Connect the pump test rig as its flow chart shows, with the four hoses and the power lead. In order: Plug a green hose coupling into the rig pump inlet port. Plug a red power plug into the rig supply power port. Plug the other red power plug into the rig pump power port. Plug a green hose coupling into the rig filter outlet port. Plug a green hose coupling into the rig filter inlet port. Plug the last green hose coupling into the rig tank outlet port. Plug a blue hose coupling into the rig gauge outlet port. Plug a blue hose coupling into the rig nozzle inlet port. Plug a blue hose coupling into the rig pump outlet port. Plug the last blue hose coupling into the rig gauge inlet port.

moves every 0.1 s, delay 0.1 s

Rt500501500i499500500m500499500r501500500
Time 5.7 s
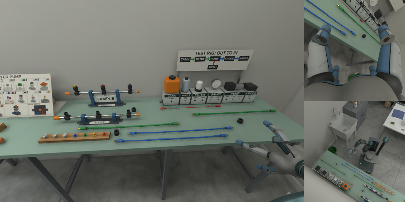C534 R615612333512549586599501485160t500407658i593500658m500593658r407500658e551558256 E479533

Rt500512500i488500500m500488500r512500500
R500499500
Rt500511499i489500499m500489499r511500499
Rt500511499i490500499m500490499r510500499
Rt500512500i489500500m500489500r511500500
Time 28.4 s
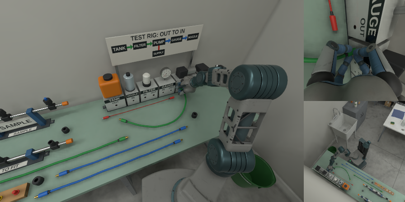C548 R551646415477575562548454575013t500478655i508500650m500510650r479500655e569556317 E496547

R500500501t500506498i502500501m500500501r512500495
R501501500t500503499i507500503m500506503r506500498
R501501499t500502500i507500504m500507504r505500499
R502501498t500502500i507500504m500508504r504500499
R503500496t500501500i505500503m500506503r503500499
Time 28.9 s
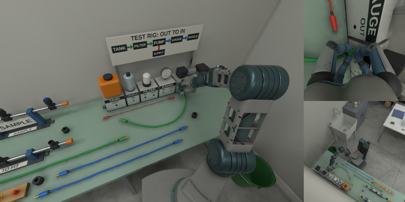C548 R551645415477575562548453574019t500476657i513500653m500514653r477500657e569556316 E496547

R503497493t500501499i501500500m500501500r501500499
R504492490t500500499i498500498m500498498r499500499
R504483485
R500477482499500499500t500498501i509500504m500509504r498500501
R486473479496501497500t500499501i507500504m500507504r501500500
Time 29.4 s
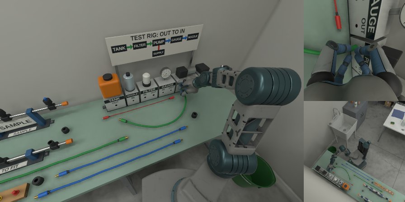C548 R553639409478575562548453574021t500475656i515500653m500515653r477500656e570553307 E496547

R470473477493501496500t500502501i505500504m500504504r501500501e490493473
R454478477492501495500t500503501i501500502m500500502r503500501e486496481
R445487477492501495500t500509500i498500501m500498501r508500501e483498490
R441502478496500497500t500505500i497500501m500497501r504500501e484499497
R444515479501499501500t500505500i496500500m500496500r505500500
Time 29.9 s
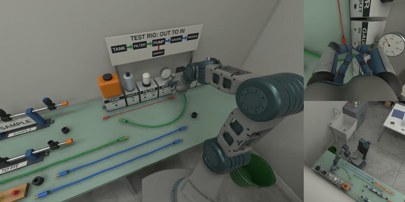C548 R530631396484583553546458579018t500482657i518500657m500519657r482500658e563551298 E496547

R454526481503498503500t500505500i496500500m500496500r505500500
R462532484504498504500i495500500m500495500r506500500
R474526489503498503500t500505500i495500500m500496500r505500500
R486516493502499502500t500505500i495500500m500495500r506500500
R494507497t500505500i495500500m500495500r506500500
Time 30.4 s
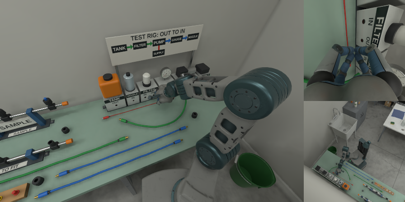C548 R512644389478579558546456577006t500488658i512500658m500513658r488500658e557551302 E496547

Rt500506500i495500500m500495500r506500500
Rt500506499i494500499m500494499
Rt500505497i494500497m500494497r507500496
Rt500506497i493500497m500493497r509500496
Ri493500497m500493497
Ri493500497
Rr508500496
R500500501t500507497i492500496m500492496r509500495
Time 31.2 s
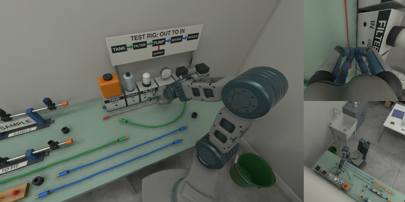C548 R511644389478579558546456577003t500489659i511500659m500511659r490500660e556551302 E496547

R498503505
R496507510
R494512514t500506496
R494516516
R496516512
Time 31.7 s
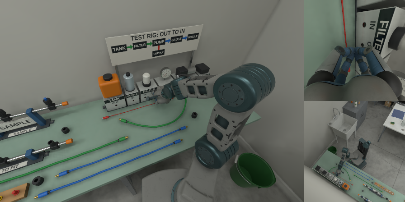C548 R509649395478579557546456577003t500489659i511500659m500511659r490500659e551552309 E496547

R498515506t500506497i493500496r508500495
R501510498499500500500t500505497
R503507493497500499500m500493496
R504503489496500499500r508500496
R505501485495500498500r509500496
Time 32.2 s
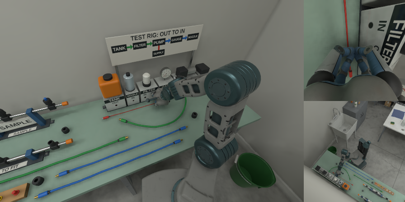C548 R510654394479581555545459579003t500489658i511500659m500511659r490500659e550553312 E496547

R506500481492500497500t500509496i487500494m500487494r514500493
R506500478491500497500t500513493i482500490m500482490r520500489
R506500477491500497500r520500489
R506499476493500497500t500513493i482500489m500482489
R506500475494500497500m500482490r520500489
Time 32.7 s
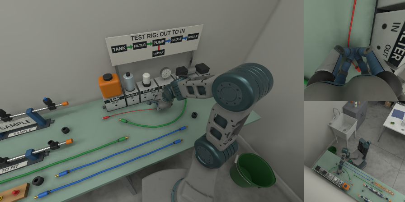C548 R513654380484589542543468584001t500490658i510500658m500510658r491500659e553551306 E496547

R506499475495500498500t500514494i482500490
R506492481t500510496i487500493m500487493r515500492
R507485489498501499500t500502498i497500497m500496497r504500496
R508484497499505499500t500493499i506500499m500506499r494500498
R508485502500512500500t500496499i503500499m500503499r496500499
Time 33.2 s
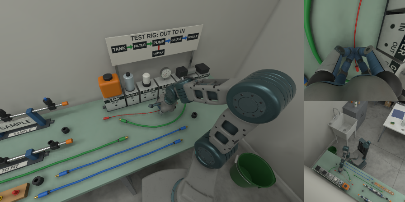C548 R517649373486591539545471584005t500488658i512500658m500512658r488500658e559551298 E496547

R507490503500519500500t500493499i507500499m500507499r492500499
R507494503501525500500t500495500i506500500e496500505
R507496503501527499500t500495500i506500500m500506500r494500500
R509496503501528499500t500495500i506500500m500506500r495500500
R508497503501528499500t500496500r496500500
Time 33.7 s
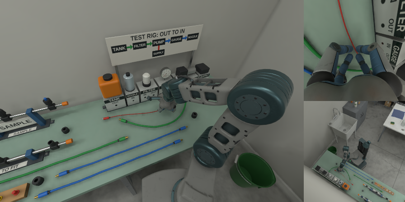C548 R522646375507591542580470552024t500479657i521500657m500521657r479500658e556551299 E496547

R509497503502528499500t500495500i505500500m500505500r495500500
R510497503502527499500
R510497503501527499500t500496500i504500500m500504500r496500500
R509497504501528500500i503500500r497500500
R509498504501527500500t500497500i503500500m500503500r497500500
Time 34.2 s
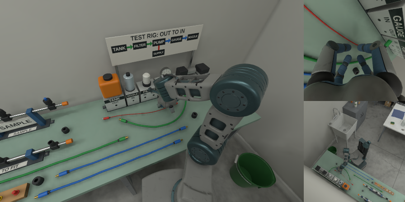C548 R527644376526590536594469510034t500473657i526500657m500526657r474500658e547551305 E496547

R508498503501522499500
R506498502501515499500
R503499501501508499500
hold
hold
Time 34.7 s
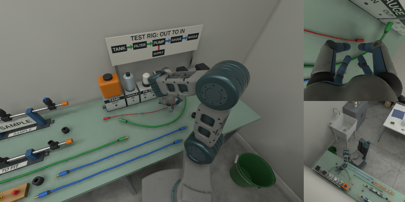C548 R530643377535589530594468487038t500471658i528500657m500528657r472500658e542551309 E496547

hold
hold
R503502505501502498500
R506504510503505495500
R508507517506508492500
R510509520507510490500
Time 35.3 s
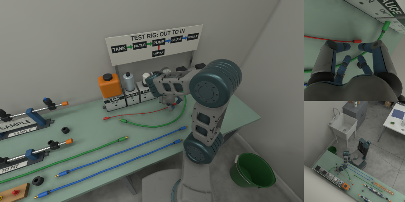C548 R533645381542585531590463479038t500471658i528500657m500528657r472500658e536553314 E496547

R511511519506510491500
R510512515505508493500
R508513510504504496500
R506513506
R505510503
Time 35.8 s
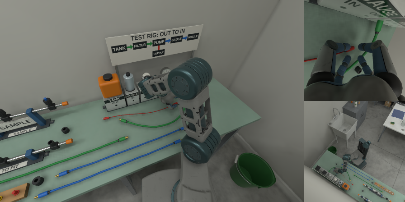C548 R538651388555578531583456466038t500471658i528500657m500528657r472500658e526557323 E496547

R503507501t500505500i495500500m500495500r505500500
R500505500500500500500
R498504499t500510500i490500500m500490500r510500500
R498503499t500502499i496500499m500496499r504500499
R498503498t500506497i490500496m500490496r509500496
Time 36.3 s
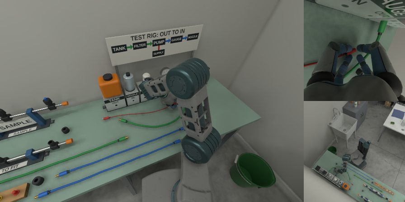C548 R538654388555578531583456466021t500479657i520500657m500520657r480500657e525558324 E496547

Rt500508495i487500493m500487493r513500493
Ri488500494
Rt500505498i495500498m500495498r509500496
Rt500502500i503500502m500503502r504500499
Ri504500502m500504502r503500499
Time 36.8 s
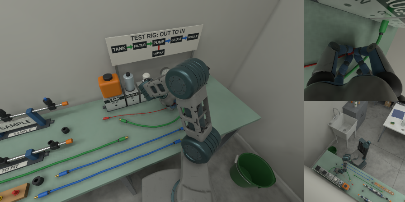C548 R537654388555578531583456466012t500481656i512500653m500512653r482500656e525558324 E496547

Rt500503499i502500500m500502500r505500497
Rt500504498i499500499m500499499r508500496
Rt500505498i496500498m500496498r509500496
Rt500506497i495500498m500495498r510500495
Rt500507497i495500497m500495497r512500494
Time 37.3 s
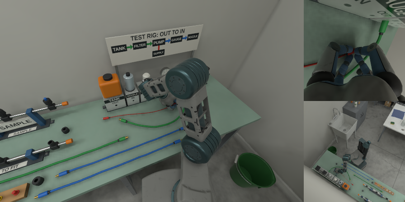C548 R537654388554578531583456466011t500481656i511500653m500511653r482500656e525558324 E496547

R500497500t500506497i497500498m500497498r511500495
R500491500t500505498i498500499m500498499r510500496
R504480502499498501500t500503499i502500501m500502501r505500498
R510470504498493502500t500500501i506500503m500506503r502500499
R518461507497487504500t500501500
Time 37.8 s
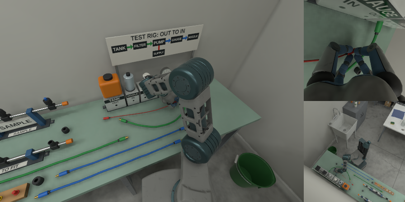C548 R539646389552579533585456470014t500480657i513500653m500513653r481500656e530555320 E496547

R526455510495480506500i503500502m500503502
R533455513493475507500t500503498i499500500m500499500r505500498
R538460515493473508500t500504498i498500499m500498499r506500498
R543469518493472508500t500504498i496500498m500496498r506500498
R550479521493472507500t500504499i495500498m500495498r505500498
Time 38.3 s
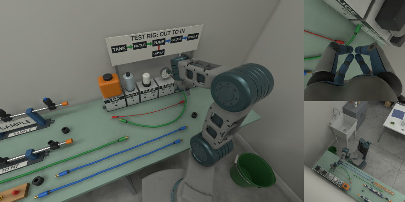C548 R556625396525588540593467515012t500483655i514500654m500514654r487500654e555551304 E496547

R545489518496478505500t500505502i502500503m500502503r498500503
R524497510499489503500t500499503i503500504m500503504r498500504
Rt500500502i502500503m500502503
Rt500502500i498500501m500498501r502500501
R500500500500500500500t500503500i496500500m500496500r503500500
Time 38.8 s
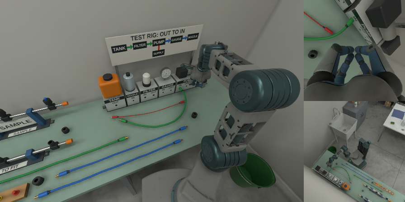C548 R567623401512591540590472535008t500487657i514500657m500515657r487500657e562551304 E496547

Rt500502499i497500498m500497498r504500498
R500500500t500500501i499500500m500499500r501500500
R500500500t500501500i498500500m500499500r502500499
Ri499500500m500499500
R500499500t500499500i501500500m500501500r499500500
R500497500t500493500i507500500m500506500r493500500
R500496500t500497500i502500500m500502500r497500500
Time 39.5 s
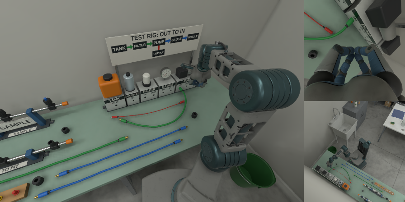C548 R567622401512591540590472535008t500487657i513500657m500514657r487500657e562551304 E496547

R499491499t500488500i512500500m500512500r488500500
R498484499500501500500t500495500i504500500m500504500r496500500
R492488495500506500500t500489500i511500500m500511500r489500500
R484501491500513499500i508500500r492500500
R475516487500520498500
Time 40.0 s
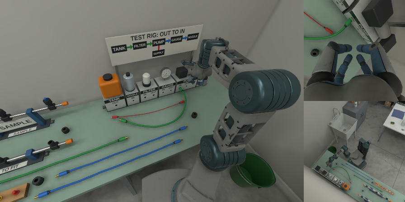C548 R565618399515591539592473529031t500474658i525500657m500525657r475500657e559551303 E496547

R471528483500524498500t500499500i503500500r497500500
R469535481500526498500
R469538481500527498500
R469536482500525498500
R472533483500523498500
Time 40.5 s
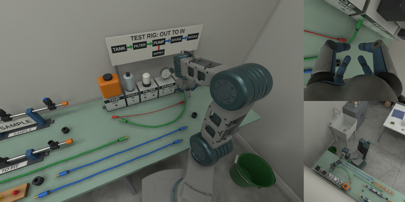C548 R549636389535590527593469482038t500471658i529500657m500529657r471500657e546551311 E496547

R479524487500518498500
R487516492500511499500
R494508496500505500500
hold
hold
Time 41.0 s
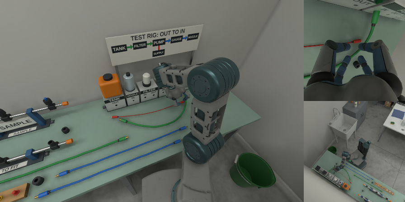C548 R542643385541589521588468465038t500471658i529500657m500529657r471500657e538553316 E496547

hold
hold
R503502503501501497500
R506505508503501494500
R509509512505500490500
R512511513506500488500
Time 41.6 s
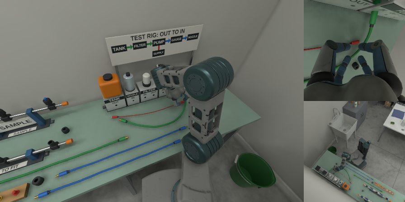C548 R545646389550583524584461462038t500471658i529500657m500529657r471500657e535554320 E496547

R511512511505500490500
R509512509503500494500
R507512506
R505511504501500499500
R504509501
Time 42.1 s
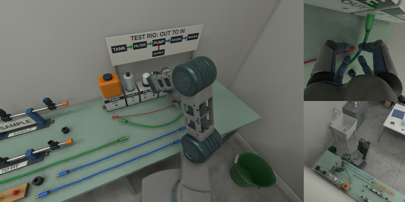C548 R549651392556578527580456461038t500471658i529500657m500529657r471500657e530557326 E496547

R502507501t500505500i495500500m500496500r505500500
R500505500
R499504499t500510500i490500500m500490500r510500500
R498503499t500501499i497500499m500498499r502500499
R497503499t500505498i491500497m500491497r508500497
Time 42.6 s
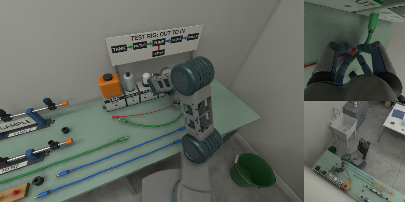C548 R550654392557578528580456460024t500480657i522500657m500523657r479500657e529558327 E496547

Rt500509496i486500494m500486494r513500494
Rt500510496i485500493m500484493r514500494
Rm500487494
Ri492500496
Rt500507497
